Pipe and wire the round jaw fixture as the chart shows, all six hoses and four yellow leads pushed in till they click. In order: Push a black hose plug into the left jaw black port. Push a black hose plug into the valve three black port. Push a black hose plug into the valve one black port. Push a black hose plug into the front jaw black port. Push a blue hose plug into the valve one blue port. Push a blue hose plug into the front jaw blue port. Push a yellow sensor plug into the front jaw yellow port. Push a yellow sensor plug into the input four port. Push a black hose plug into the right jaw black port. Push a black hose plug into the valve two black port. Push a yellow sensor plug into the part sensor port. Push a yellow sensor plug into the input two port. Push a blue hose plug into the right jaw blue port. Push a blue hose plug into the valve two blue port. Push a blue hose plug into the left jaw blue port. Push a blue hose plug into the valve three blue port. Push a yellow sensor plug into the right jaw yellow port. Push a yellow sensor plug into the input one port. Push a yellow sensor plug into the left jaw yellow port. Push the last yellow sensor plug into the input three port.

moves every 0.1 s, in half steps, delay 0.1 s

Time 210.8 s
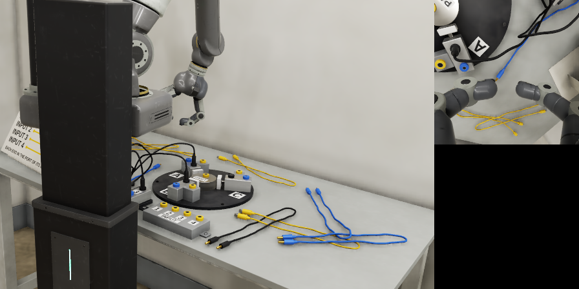C517 R470608661466594507406467494022t500476658i530624657m500522660r470625657e484459605

R469542535518548487500
R461546534514538483500
R455550534508530479500
R451554538507526478500e461530587
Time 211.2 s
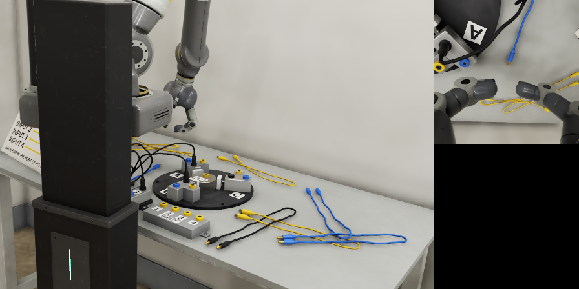C517 R465618669482595526406476522022t500476658i530624657m500522660r470625657e482462615

R449564539506524476500e468548600
R449578536503524473500e471572613
R454582529500520476500e470584611
R465578520500512484500e477580592
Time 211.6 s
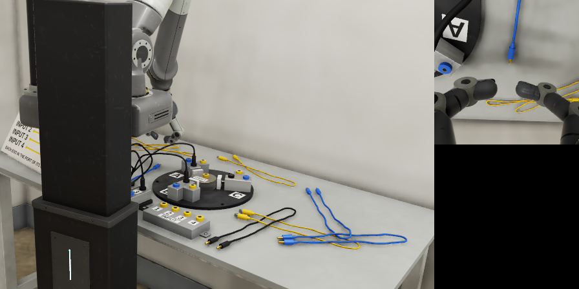C517 R456633678505595530409492540022t500476658i530624657m500522660r470625657e476476637

R477558510501506492500e489562560
R489528502502502496500
R494506500
hold
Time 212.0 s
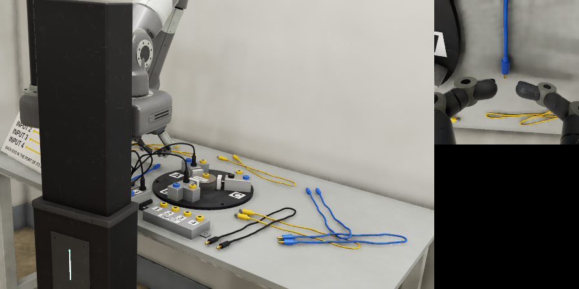C517 R453643680512595530411497545022t500476658i530624657m500522660r470625657e474485645

hold
hold
hold
hold
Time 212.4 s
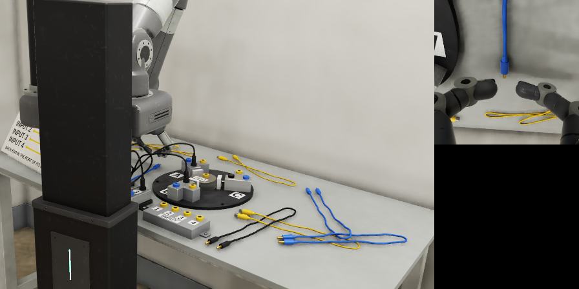C517 R452643680512595530410497544022t500476658i530624657m500522660r470625657e474485645

hold
R499522498500498500500
R500544497500496500500
R502552499500496500500
R502548499e523554523
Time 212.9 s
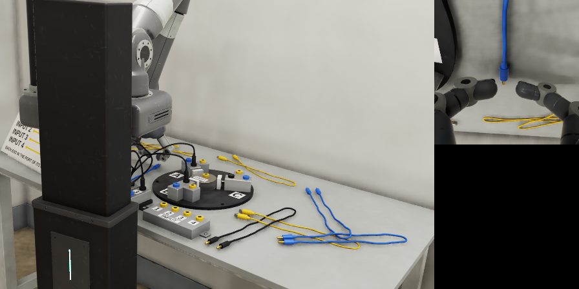C517 R452649680511595530410497543022t500476658i530624657m500522660r470625657e477492650

R502538499e520544517
R500526500e512530511
R501512502
hold
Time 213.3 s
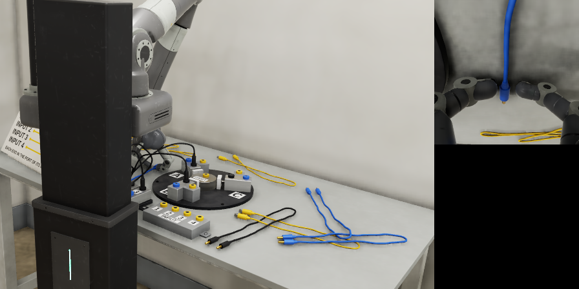C517 R452656680511595530409497542022t500477657i530625656m500522660r470625657e480499652

R499504498t500504501m500495500
hold
Rm500495500
Rt500503501m500495500
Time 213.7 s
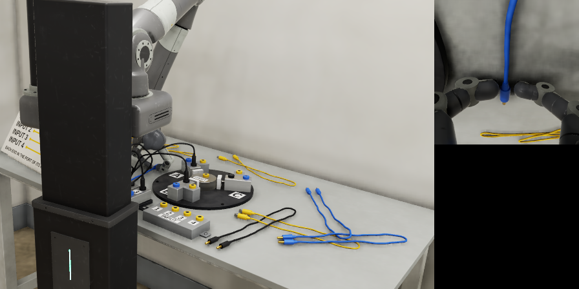C517 R452656680511595530409497542015t500480657i530626656m500518660r470625657e480499652

Rt500503501m500495500
Rm500495500
Rt500503500m500495500
Rt500501499i500498502m500495497r500499501
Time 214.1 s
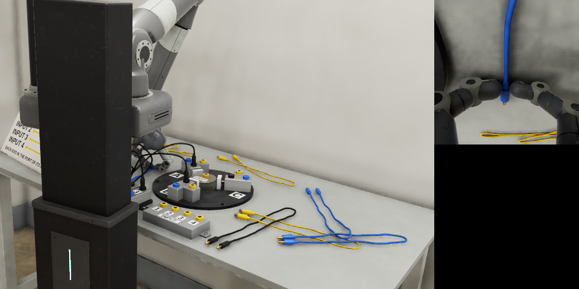C517 R452656680511595530409497542008t500482657i530625656m500513660r470625657e480499652

Rt500507495i500493506m500486491r500494505
Rt500508495m500485490r500493506
Rt500509496i500493506m500485492r500493506
Rt500510495i500493506m500484491r500492506
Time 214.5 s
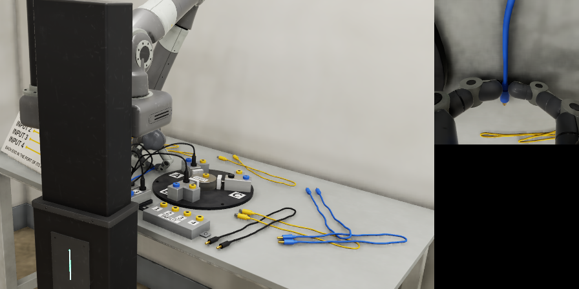C517 R452657680510595530409496542006t500483657i530624657m500512659r470620661e481499652

Ri500493506m500483490r500492506
Rt500511495i500493506m500482490
Rt500512494m500481489r500494504
R500482500
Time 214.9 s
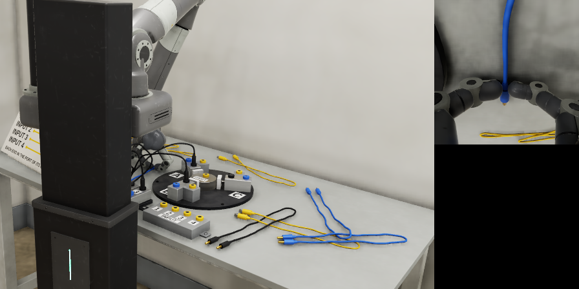C517 R452656680510595530409496542006t500483657i530624658m500512660r470611668e481499652

R501444502t500513493i500493506m500480487r500496503
R501408504500498500500t500514492i500492506m500478486r500495503e476406452
R502390506501496504500i500492506r500495503e485394428
R510386515502496509500i500492506m500477485r500497502e482392412
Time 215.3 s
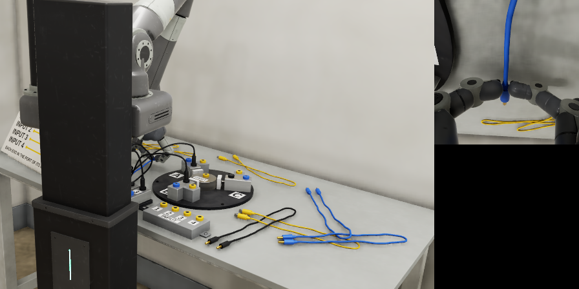C517 R452642680509595531409496541005t500483658i530615665m500512660r470606671e477481642

R518386530506492516500t500515491i500492505m500476484r500497502e490400400
R517402538507490526500i500494504r500498501e493424410
R515440535499494533500t500516491m500475483r500499500
R509468535492496536500t500516490i500496502m500474482
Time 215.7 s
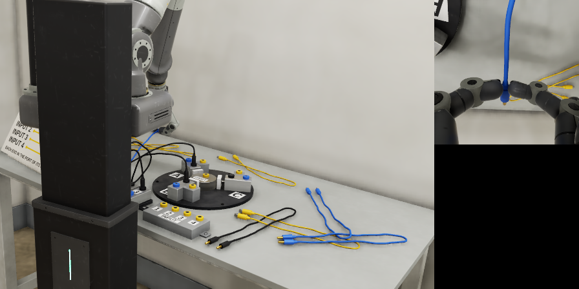C517 R455620686494594534409481536005t500483658i530606671m500512660r470602673e474465624

R496484520485502532500i500497501r500498501e468496512
R485494495477508523500t500517490i500497501m500473481r500496502e456498520
R477498477472510517500t500517489i500496502m500472480e455502521
R474500470469514516500t500515490i500494503m500475482r500496502
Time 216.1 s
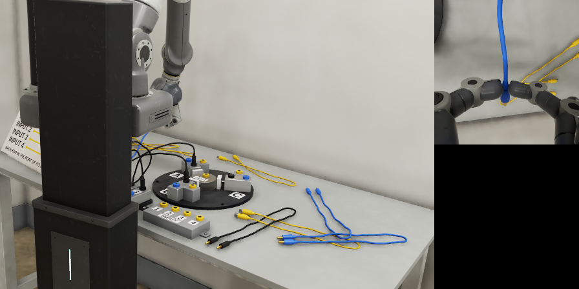C517 R453617688475594523415468542005t500484658i530602673m500512661r470600674e466464628

R466504461462518517500t500517489i500494503m500472480r500497501
R459508450455520521500r500497501
R461508444454524524500i500497501r500497501
R471508433457526527500
